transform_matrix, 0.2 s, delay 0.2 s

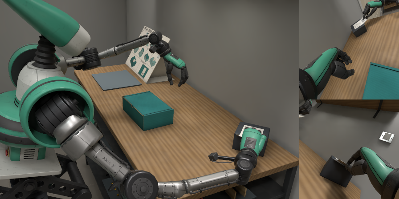R 732 -298 864, 71 51 -49, 40 30 87, 0, tips 15 43 123, 16 53 125, 6 43 66, -10 41 58, -21 40 53. L 648 98 958, 0 -1 -100, -71 70 0, 21, tips 15 -28 125, 21 -64 126, 4 -65 125, -13 -66 121, -27 -68 109. Base. Camera -34 -966 1452, 42 81 -42, 89 -45 1
right matrix: -0.588 0.395 0.706 0.732 0.809 0.295 0.508 -0.298 -0.008 0.870 -0.493 0.864; gripper: 0.000; thumb: 0.015 0.043 0.123; index: 0.016 0.053 0.125; middle: 0.006 0.043 0.066; ring: -0.010 0.041 0.058; little: -0.021 0.040 0.053
left matrix: -0.703 -0.711 -0.005 0.648 -0.711 0.703 -0.008 0.098 0.009 -0.002 -1.000 0.958; gripper: 0.021; thumb: 0.015 -0.028 0.125; index: 0.021 -0.064 0.126; middle: 0.004 -0.065 0.125; ring: -0.013 -0.066 0.121; little: -0.027 -0.068 0.109
base: 0.000 0.000 0.000

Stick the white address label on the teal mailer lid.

right matrix: -0.588 0.398 0.704 0.738 0.809 0.298 0.507 -0.293 -0.008 0.867 -0.498 0.890; thumb: 0.019 0.072 0.108; index: 0.023 0.021 0.106; middle: 0.007 0.045 0.063; ring: -0.011 0.042 0.056; little: -0.021 0.041 0.051
left matrix: -0.703 -0.711 -0.004 0.647 -0.711 0.703 -0.007 0.098 0.008 -0.002 -1.000 0.958; thumb: 0.015 -0.029 0.125
